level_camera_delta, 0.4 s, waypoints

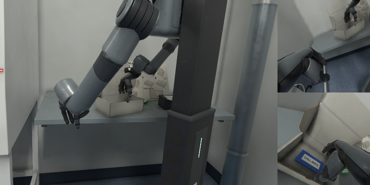R -52 309 1311, 1 100 0, -57 0 82, 72, tips 17 3 124, 28 91 124, 6 91 125, -17 91 121. L -229 346 880, 13 96 26, 47 17 -86, 28, tips 16 -25 124, 25 -68 125, 6 -69 125, -15 -69 121. Base. Camera 1224, 2 22 97, 100 -8 0

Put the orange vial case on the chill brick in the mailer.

R604503553494516516501t500500500i500500500m500500500r500500500 L501499500500500500499t500500500i500500500r500501500 B500500500
